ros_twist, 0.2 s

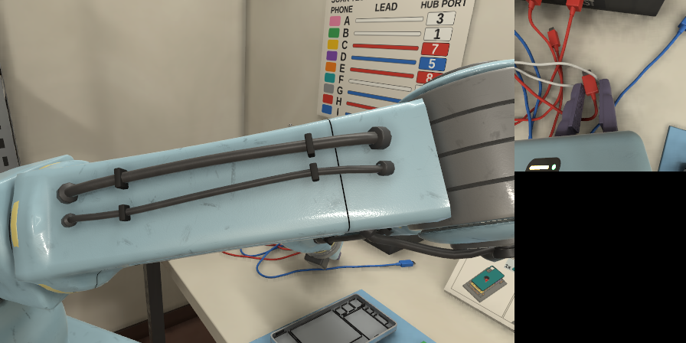R 518 -254 838, 71 -15 -68, -20 -98 0, 21. Base. Camera -95 -330 1213, 88 33 -34, 37 -93 3

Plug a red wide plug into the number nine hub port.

twist: {linear: {x: -0.010, y: 0.003, z: 0.000}, angular: {x: 0.00, y: 0.00, z: 0.00}}
gripper: {position: 0.009}
cmd_vel: {linear: {x: 0.000, y: 0.000}, angular: {z: 0.00}}
